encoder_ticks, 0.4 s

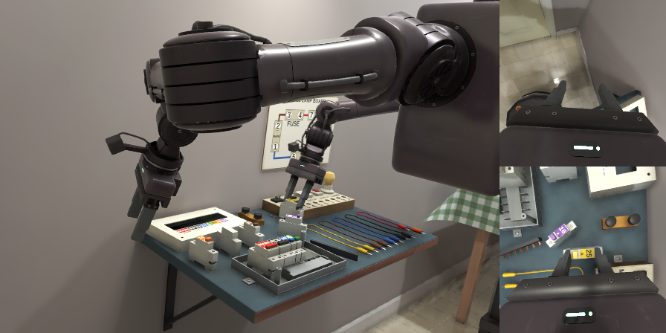R joints 77 40 -96 72 -62 13 -147, 562 -180 87, 0 36 -93, 100 -1 0, 43. L joints 26 79 -33 114 -75 -27 4, 447 405 157, 30 14 -94, 90 -36 23, 63. Torso joints 794. Base. Camera -228 791 458, 70 -68 -22, -67 -73 12
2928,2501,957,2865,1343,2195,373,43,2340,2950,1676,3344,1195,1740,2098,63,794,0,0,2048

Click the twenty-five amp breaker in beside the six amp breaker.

2984,2554,1005,3013,1274,2178,469,30,2340,2951,1676,3344,1195,1740,2098,63,794,0,0,2048
